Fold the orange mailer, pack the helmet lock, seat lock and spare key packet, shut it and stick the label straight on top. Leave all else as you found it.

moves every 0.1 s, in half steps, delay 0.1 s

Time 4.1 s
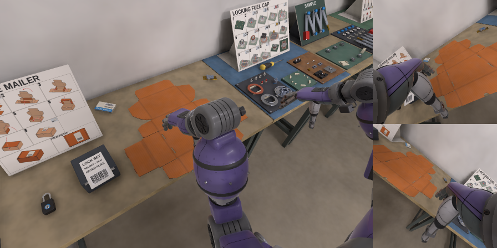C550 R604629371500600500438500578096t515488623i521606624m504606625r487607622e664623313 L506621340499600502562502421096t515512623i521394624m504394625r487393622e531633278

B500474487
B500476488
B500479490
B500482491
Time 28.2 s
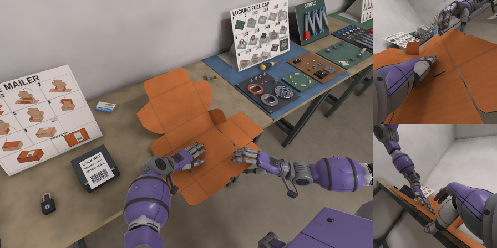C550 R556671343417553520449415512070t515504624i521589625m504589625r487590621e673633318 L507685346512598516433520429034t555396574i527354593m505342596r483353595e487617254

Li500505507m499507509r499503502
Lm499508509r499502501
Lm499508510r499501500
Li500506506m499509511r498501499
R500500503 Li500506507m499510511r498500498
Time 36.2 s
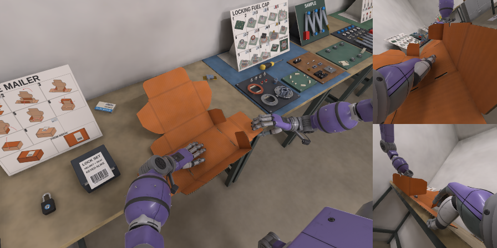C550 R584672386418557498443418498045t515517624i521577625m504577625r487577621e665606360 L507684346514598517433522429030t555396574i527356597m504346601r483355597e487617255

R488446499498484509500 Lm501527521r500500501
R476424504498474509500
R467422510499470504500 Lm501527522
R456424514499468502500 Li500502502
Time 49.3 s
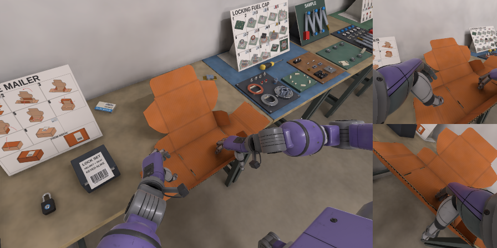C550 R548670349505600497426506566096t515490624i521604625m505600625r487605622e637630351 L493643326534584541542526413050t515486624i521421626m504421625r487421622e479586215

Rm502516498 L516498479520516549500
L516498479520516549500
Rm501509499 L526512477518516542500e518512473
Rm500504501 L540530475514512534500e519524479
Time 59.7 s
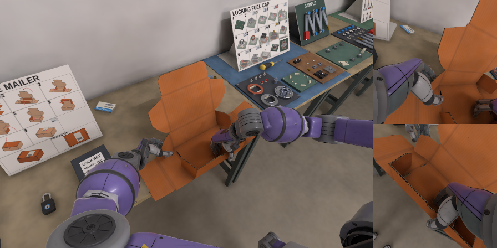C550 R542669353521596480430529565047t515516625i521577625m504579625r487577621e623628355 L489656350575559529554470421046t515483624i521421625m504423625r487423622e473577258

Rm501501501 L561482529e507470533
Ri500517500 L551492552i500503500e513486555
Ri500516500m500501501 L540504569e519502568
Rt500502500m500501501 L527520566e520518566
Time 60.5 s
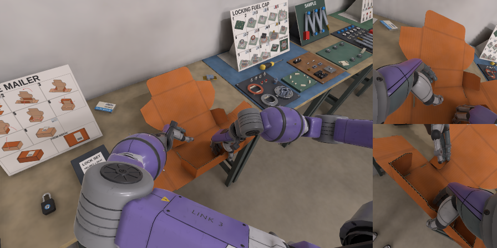C550 R542669353521596480430529565046t515517625i521577625m504578626r487577621e623628355 L506656366576559528553469421044t515483624i521425625m504423625r487423622e478574276

L481476452
Rm499500500 L456460443
L424452477
L417456512507500498500
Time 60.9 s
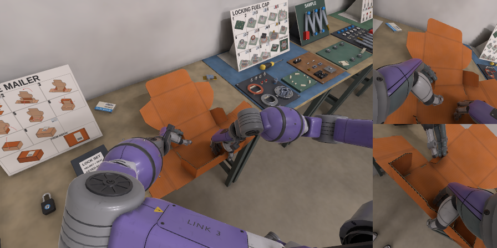C550 R542669353521596480430529565045t515517624i521577625m504578626r487577621e623628355 L502652359575559529554470421045t515483624i521424625m504423625r487423622e475570269

Rt500500501 L442468523521502496500
Rm501500500 L478486516536502493500r500501500
L505496509549500490500
L518502506557500489500t500499500i500501500m500501500
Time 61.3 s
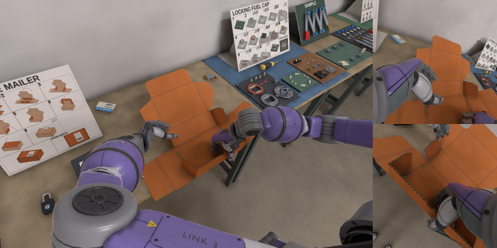C550 R542669353521596480430529565046t515516624i521577625m504577626r487577621e623628355 L491645362578552536552480417045t515483624i521424625m504423625r487423622e474574264

L522504507559500490500
L521506506554498489500
L518506506547498488500
L512504504533500493500
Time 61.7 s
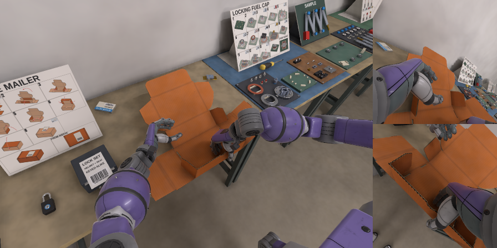C550 R542669353521596480430529565046t515516625i521577625m504577626r487577621e623628355 L496644364581529551551510415043t515483624i521424625m504424625r487423622e477600254

L508504503518500496500
Ri501516500
Rt500502500
hold
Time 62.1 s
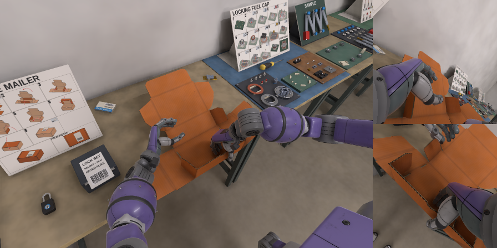C550 R542669353521596480430529565046t515516625i521577625m504577626r487577621e623628355 L498644364581518555552522417043t515482624i521424625m504424625r487423622e481608255

hold
Rt500503499
L499502504
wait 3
Rt500500501 L487526507488498493500
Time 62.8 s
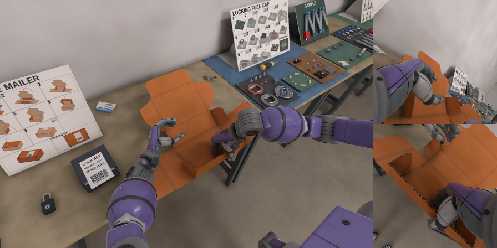C550 R542669353521596480430529565044t515518624i521577625m504577626r487577621e623628355 L498644365581517555552522417043t515482624i521424625m504424625r487423622e481608255

L476548512480496487500
L480550510484496488500
Rt500501500 L489538504
L501522496505500504500
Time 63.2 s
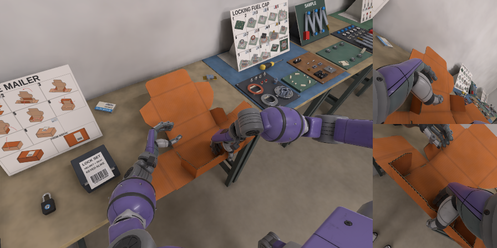C550 R542669353521596480430529565046t515516625i521577625m504577626r487577621e623628355 L495651366582517555554510417043t515482624i521424625m504424625r487423622e482609259

L511506489514502511500
L518496483514504511500
L518492483509502507500
L518492486
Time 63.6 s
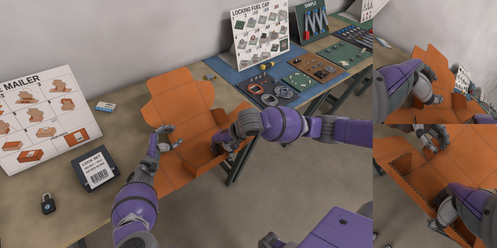C550 R542669353521596480430529565046t515517624i521577625m504577626r487577621e623628355 L497653364582518555552519417043t515482624i521424625m504424625r487423622e484611258

Ri500515501 L518494486
L518494486500502500500
L518494486
R504520501t499501500 L519496485
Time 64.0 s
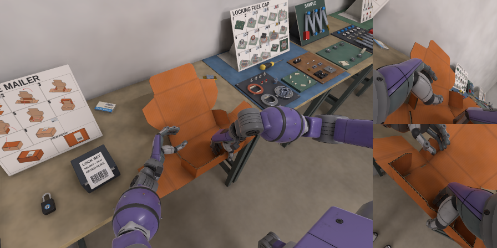C550 R542669353521596480430529565045t515517624i521577626m504577626r487577621e623628355 L501651360581518555552521417043t515482624i521424625m504424625r487423622e483611253

Ri501516500 L516500482503500500500
L515502481504500501500r500501499
L513504480505500504500
L512506479505502504500r500501500
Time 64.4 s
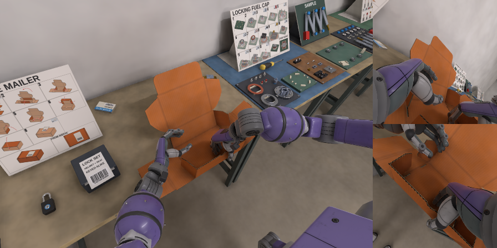C550 R542669353521596480430529565045t515517624i521577626m504577626r487577621e623628355 L505650356581517555551523417043t515482624i521424625m504424625r488423622e483612248

Ri501516499 L512508479506502502500r500501500
Rt500501500 L510510480508502503500
L510512480506502505500
L509514482506502505500
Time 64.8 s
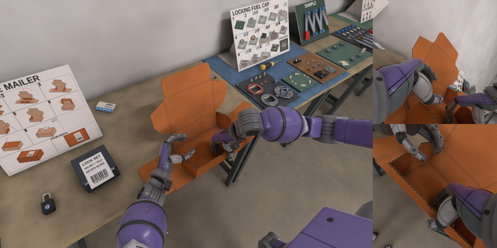C550 R542669353521596480430529565046t515517624i521577625m504577626r487577621e623628355 L507651352581517555550529418043t515482624i521424625m504424625r488423621e484613244

L509516485t500501500i500498500m500498500r500500501
Rm499500500 L506520492498502496500
Rt501500500i500514501 L504524498492502494500r499500501
L509522505t497504500
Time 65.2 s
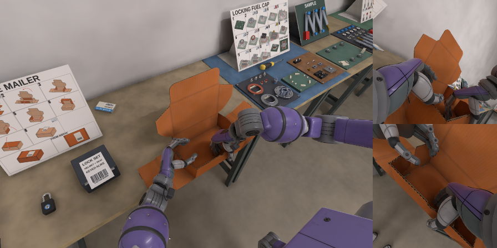C550 R542669353521596480430529565046t515517624i521578625m504577625r487577621e623628355 L509653348582517555548532418043t518481624i521423625m504423625r489422622e485614242

L512520507t495505500
L511520506t494506500
Lt493506500r497501499
Rm501500500 Lt492507499
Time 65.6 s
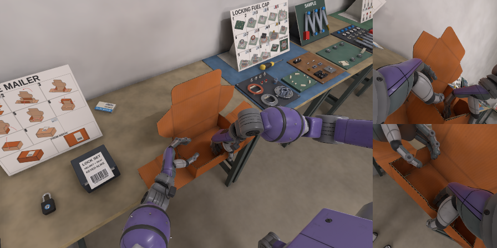C550 R542669353521596480430529565046t515516624i521578625m503577625r487577621e623628355 L511654349582518554548530418043t519480625i521423625m504422625r489422622e485615243

Rt500501500
Lt491508499r496500500
Ri501514501
Lt491508499
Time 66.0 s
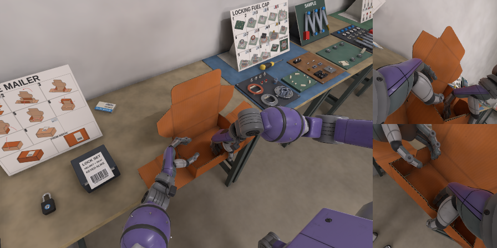C550 R542669353521596480430529565046t515517624i521577625m504577625r487577621e623628355 L511653349582518554548530417044t518481624i521423625m504422625r488422621e485615243

Lt491508499
Rt499498500i501516500m500503500r500503500 Lt490509499r496501501
R504514501t499497500i501517500 Lt490509500
R504508501
R503502502t500495500i501520499m500503500r500504500
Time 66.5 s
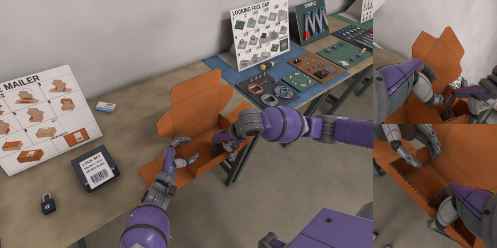C550 R542669353521596480430529565049t515515624i521578626m504579625r487579621e623628355 L511653350582519554548530417046t516483624i521423625m504422625r487422622e484614243

R499494504t500498500i500518498m500502500r500502500 Lt491507499
R498476506t500497500i500518497m500503500r500503500 Lt491506499
R498452503t500496500i499511497m500505500r500505500
R499422502i499494501r500504500e483472522 Lr498501500
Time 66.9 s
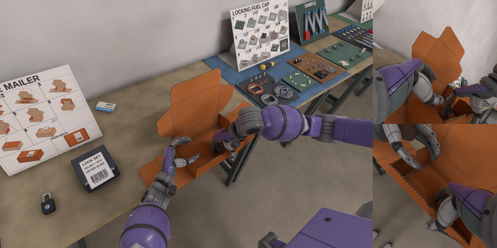C550 R543666353523595479431531565063t515512624i522597624m504582625r487582621e623627355 L511653350582519554548530417047t515485625i521423625m504422625r487422622e484614243

R502406507499498502500t500499500i500486502m500501500r500501500e486466527
R520420530503490515500i500486502e534470529 Lt492505498r498501499
R541442552505478529500t500503500i500497500m500497500r500497500
R559460561508472539500i500496500m500497500r500497500
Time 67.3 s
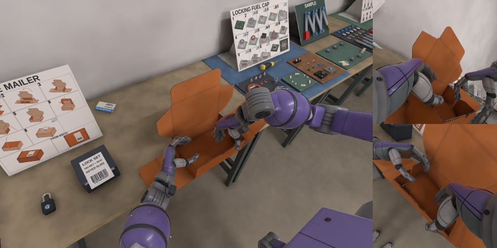C550 R545647357516597482425524562061t515509624i521586626m504585626r487585621e629620362 L511653350582519554548530417046t515484624i521423625m504422625r487423621e484614243

R567468557510472546500t500504500i500495500m500495500r500495500
R572472548510472549500t500504500m500496500r500496500
R578474540512472550500t500504500i500495500m500495500r500495500
R581480533514474551500t500504500i500495500 Lr498500501
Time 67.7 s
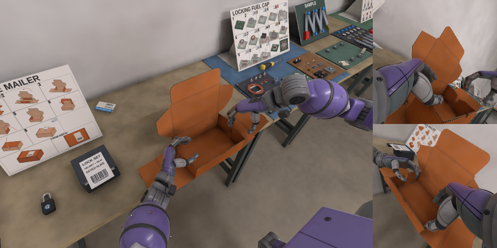C550 R557641367491599488412497547053t515513624i521582625m504580626r487581621e655615360 L511653350582519554548530417045t515483624i521423625m504422625r487423621e484614243

R577486522513478548500t501500500i500499500m500499500
R556492516510484536500t501507499i500496499m500497499e587412466 Lt492507500
R535498510506490525500t500501500i500498500m500499500e546440480
R524504506504494518500t500505500i500496500m500498500 Lt493508500
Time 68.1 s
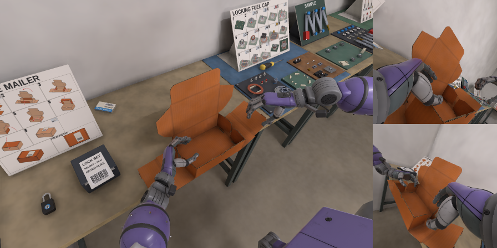C550 R571636372460592494412464530046t515517624i521578625m504577625r487577622e683596351 L511653350582519554548530417046t514483624i521423625m504422625r487422622e484614243

R523504503503494515500t500498500i500500501m500501500
R524504506505494514500t500498500
R524504508506494515500i500501500 Lt493506499
R528508506508492519500
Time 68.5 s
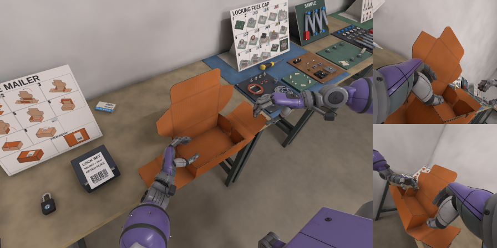C550 R576637373449586495416451524044t515518624i521577626m504577625r487577622e689588347 L511653350582519554548530417047t514485625i521423625m504422625r488422622e484614243

R538514507512490527500 Lr497502500
R547518508513490533500 Lt494505499
R551530512517490536500e471636387
R552550515524488541500e443626407
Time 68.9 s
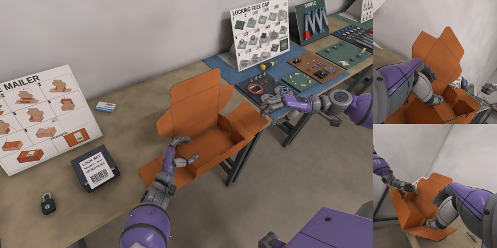C550 R583638374435576497425436516045t515517624i521577625m504577625r487577622e691608331 L511653350582519554548530417046t514484625i521423625m504422625r488422622e484614243

R532564520520488536500e433598453 Lt494506499
R508572529511492521500e436564498
R483552542 Lr498502499
R468524551
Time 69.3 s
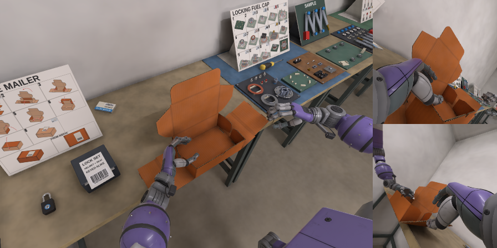C550 R590649379418558501443418502045t515517624i521577625m504577625r487577622e679628319 L511653350582519554548530417045t515483624i521423625m504422625r487422622e484614243

R471504541501500498500
R484500521
R495500506
Lt494507499r497500501
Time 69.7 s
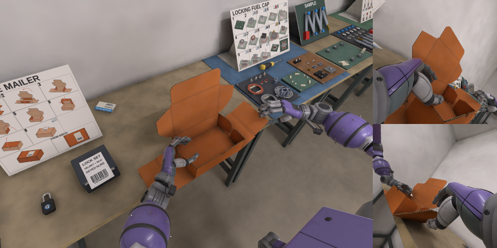C550 R586652386418557501443418500045t515517624i521577625m504577625r487577622e672631326 L511653350582519554548530417046t515483624i521423625m504422625r488423621e485614243

hold
R486500492499494504500 Lr497500501
R467496477498486509500
R450482479498476509500 Lt493508499
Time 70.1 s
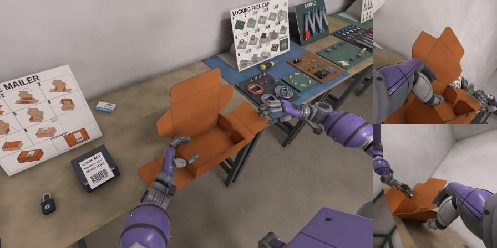C550 R585652386417556500444417500045t515517624i521577625m504577625r487577622e671631326 L511653350582519554548530417045t515483624i521423625m504422625r488422622e485614243

R444466497499464504500
R438460515500458500500e442482594
R432460526500456500500e422476601
R433462514500458500500
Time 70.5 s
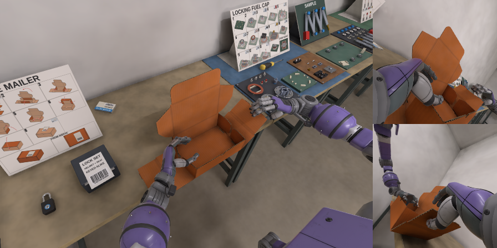C550 R573646383418553480449415487045t515517624i521577625m504577625r487577622e662631338 L511653350582519554548530417046t515484624i521423625m504422625r487422622e484614243

R439464491500460500500
R439470471501472498500
R435476460 Lt493507500r497501499
R432488457499498502500
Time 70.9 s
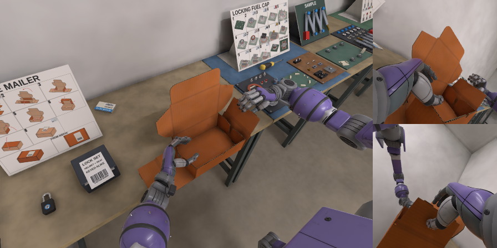C550 R560638381426553458454415474045t515516624i521577625m504577625r487577622e646628352 L511653350582519554548530417046t515484624i521423625m504422625r487422622e484614243

R435504463496500505500e473518486
R440520466496500505500t499501500e468518485
R446536468e468520483
R458544475499502502500t499502500e472518484 Lr498501501
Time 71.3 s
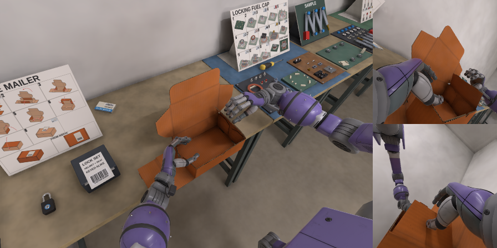C550 R547638373426551456456414474046t516515624i521577625m504577625r487577622e640631350 L511653350582519554548530417047t515484625i521423625m504422625r487422621e484614243

R474540485 Lt493506499
R488526493
R496514499
R519492515t500498500 Lt493506499
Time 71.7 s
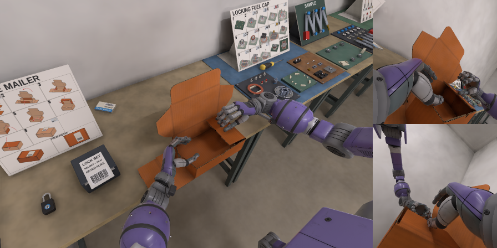C550 R541645369425550457457414475043t515519624i521577625m504577625r487577622e635634347 L511653350582519554548530417047t515484625i521423625m504422625r487422622e484614243

R550470536500502500500t500497500
R578460553501512498500t500496501 Lt493506499
R591464558501524496500t500496501
R596476556501532496500t500497501e598482482
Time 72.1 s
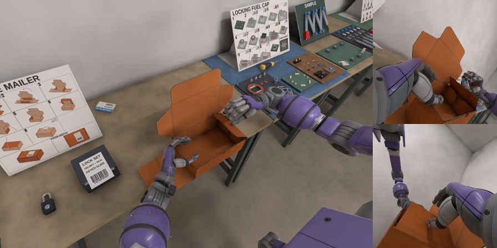C550 R550640375424551460455414476044t515518624i521577625m504577625r487577622e642632348 L511653350582519554548530417046t515484625i521423625m504422625r488422622e484614243

R597492555502538494500t501500500e596482471
R597510555502542494500e585488459
R591524553501542496500e567494453
R568554540500532500500e531508460
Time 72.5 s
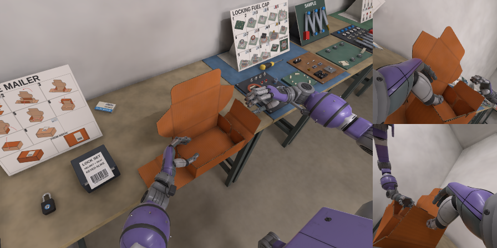C550 R571638388418555482446416488046t515516625i521577625m504577625r487577622e662628342 L511653350582519554548530417046t515483624i521423625m504422625r488422622e484614243

R532588520499514504500e483526477
R506586505498502506500e465528490
R497544500
hold
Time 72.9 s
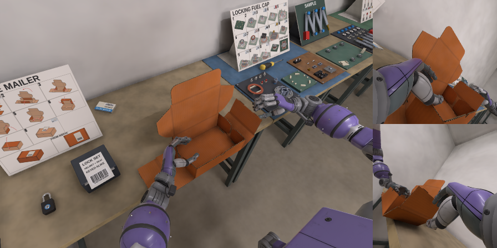C550 R581652393415553494447415496046t515516625i521577625m504577625r487577622e663632336 L511653350582519554548530417046t515483624i521423625m504422625r488422622e484614243

hold
Lr497501499
R491504498501498498500 Lt492507498
R469510488501490496500
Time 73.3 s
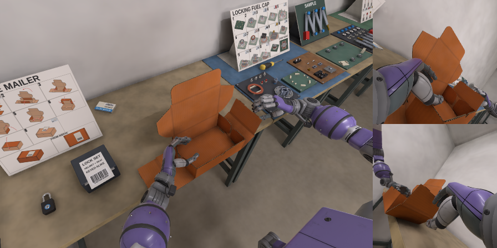C550 R581653393415553493447415496046t515516625i521577625m504577625r487577622e662632337 L511653350582519554548530417046t515483624i521423625m504422625r488423622e484614243

R442514477501480493500
R430516473502476491500 Lt492508499r498500501
R429516470502474491500
R433508466502470491500 Lt492508500
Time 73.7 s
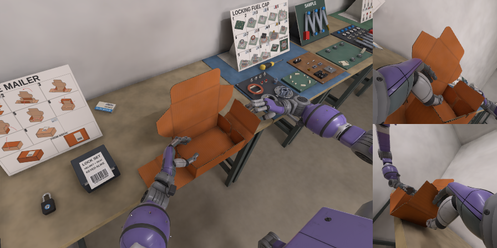C550 R571656389419556484445417488046t515516625i521577625m504577625r487577622e656633341 L511653350582519554548530417045t515483623i521423625m504422625r487423621e484614243

R434498464503468490500 Lt492508500
R439490465505468484500e459482539
R450490469509472479500e471476538
R463492476515480471500i500502500e489474534
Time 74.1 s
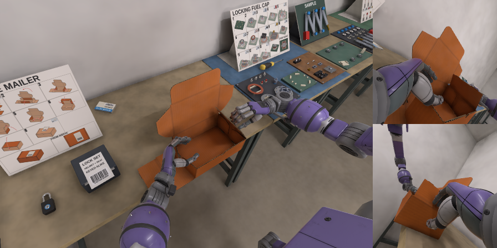C550 R558656380429563468442422474045t515516625i521576625m504577625r487577622e646631348 L511653350582519554548530417047t515485624i521423625m504422625r488422622e484614243

R474498485520490465500m500501500r500501500
R480500490521496460500
R485502493522500459500 Lt493506499
R486508495525500458500
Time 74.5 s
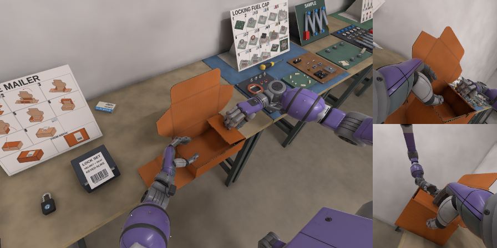C550 R552655377451582471429443459046t515516625i521578625m504577625r487578622e645626354 L511653350582519554548530417047t515484624i521423625m504422625r488422622e484614243

R486512495528500461500t500502500i500498500m500498501r500498500
R490520497531500463500t500505499m500500501r500495500
R491528498535500469500t500508499i500496500m500499500r500495500
R493530502535500474500
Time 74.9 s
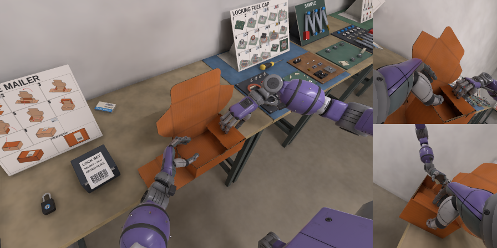C550 R551658376476597490417474451044t515518625i521576625m504577625r487576622e644620360 L511653350582519554548530417046t515484624i521423625m504422625r488422622e484614243

R495526504532500482500 Lt493506499
R498520506529500492500t500504499i500496499m500497500r500497500
R501516506524500501500i500495499m500497500r500497500
R502516507522502504500t500503500m500497500r500497500
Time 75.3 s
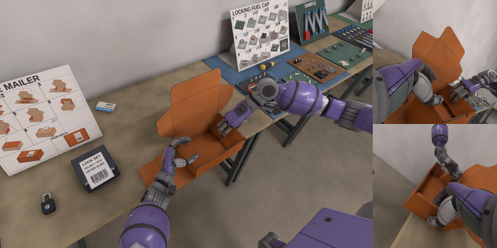C550 R550663377489598514415498448036t515525624i521575625m504576625r487572622e643619361 L511653350582519554548530417046t515483624i521423625m504422625r488422622e484614243

R501514508522500507500t500502500
R501510508514498511500t500502500i500496500m500498500r500498500
R504504508506496515500t500502500i500496500m500498500r500498500 Lr497501500
R508500509500492520500t500502500i500496500
